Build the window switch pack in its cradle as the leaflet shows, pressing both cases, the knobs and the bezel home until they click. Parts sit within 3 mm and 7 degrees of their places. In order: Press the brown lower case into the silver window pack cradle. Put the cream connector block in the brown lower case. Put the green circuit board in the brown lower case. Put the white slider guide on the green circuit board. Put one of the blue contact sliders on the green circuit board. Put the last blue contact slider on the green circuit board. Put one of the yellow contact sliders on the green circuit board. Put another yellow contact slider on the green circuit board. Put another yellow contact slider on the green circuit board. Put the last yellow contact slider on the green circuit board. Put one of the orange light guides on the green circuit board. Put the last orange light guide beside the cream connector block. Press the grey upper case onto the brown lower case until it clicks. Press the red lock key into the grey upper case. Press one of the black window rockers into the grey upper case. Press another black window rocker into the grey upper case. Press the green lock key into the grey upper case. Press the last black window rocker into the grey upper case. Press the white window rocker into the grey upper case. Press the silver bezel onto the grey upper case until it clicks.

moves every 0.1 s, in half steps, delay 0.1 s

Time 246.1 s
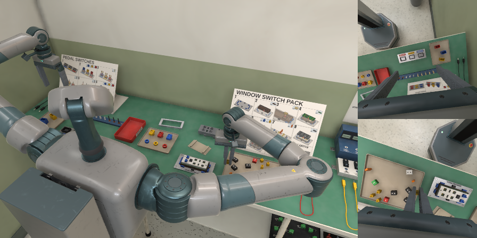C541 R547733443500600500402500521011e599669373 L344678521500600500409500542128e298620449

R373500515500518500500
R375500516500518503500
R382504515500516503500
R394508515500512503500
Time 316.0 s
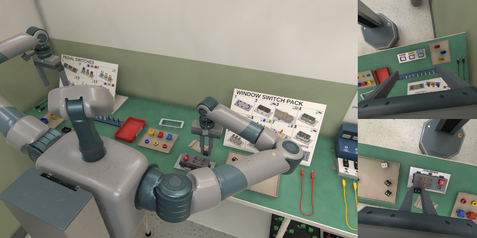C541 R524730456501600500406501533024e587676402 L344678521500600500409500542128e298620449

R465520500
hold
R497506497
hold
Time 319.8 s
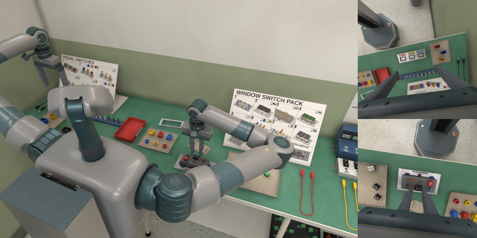C541 R517733456500600500407500537029e584678407 L344678521500600500409500542128e298620449

R627502509500534500505
R650502510501550499500
R658504511501558499500
R655508511501558499500
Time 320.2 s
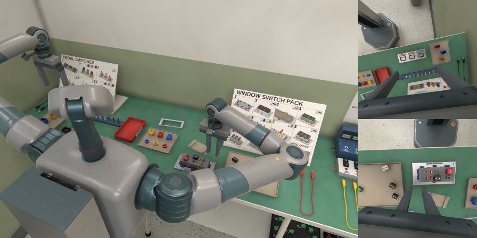C541 R535733458500600500415500552034e591677395 L344678521500600500409500542128e298620449

R641516510501550499500e521494443
R604526508501534499500
R565532503501520499500
R530526500
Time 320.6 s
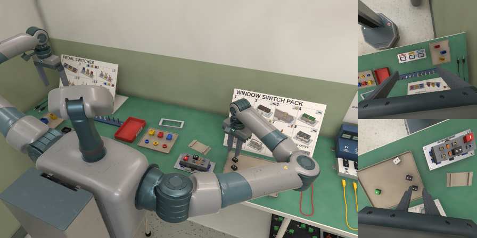C541 R561736460500600500436500577034e595676383 L344678521500600500409500542128e298620449

R510514499
hold
R500500497
hold
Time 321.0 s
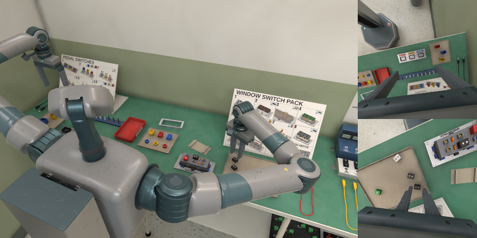C541 R563739460500600500437500578034e596677382 L344678521500600500409500542128e298620449

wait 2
R500514497500502500500
R500528497500504500500
R500540497
R499540499
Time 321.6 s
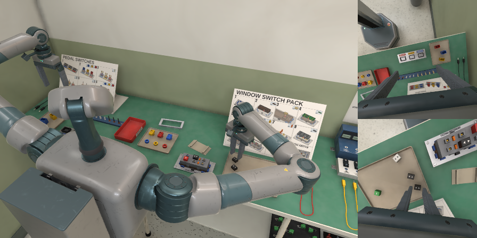C541 R563741460500600500438500578034e595678381 L344678521500600500409500542128e298620449

R499530499
R500520497
hold
hold
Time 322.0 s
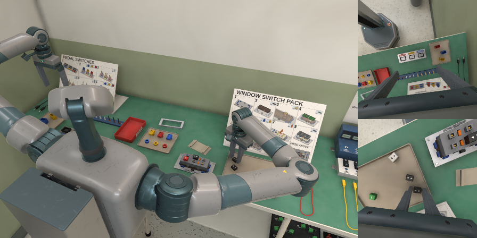C541 R563747460500600500439500579034e595681381 L344678521500600500409500542128e298620449

hold
R500500497500500500481
hold
hold
hold
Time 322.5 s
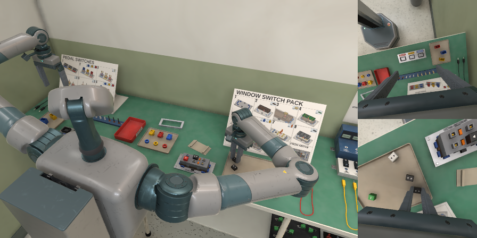C541 R563747460500600500439500579024e595681381 L344678521500600500409500542128e298620449

R500490497
R499472499
R493450498500498500500
R483430496500492500500
R462424491500484500500
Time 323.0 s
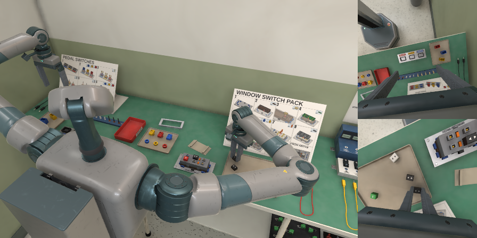C541 R563744460500600500438500579024e595680381 L344678521500600500409500542128e298620449

R436430485500476500500
R412448480499470501500e491480535
R393464478499464501500e486486545
R384480476499460501500e483494550
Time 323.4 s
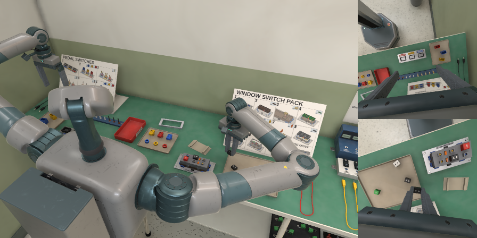C541 R555733459501600501431500572024e595675385 L344678520500600500409500542128e298620449

R377490474499458501500
R378496473499460501500
R380500474499464501500
R389502476499470501500
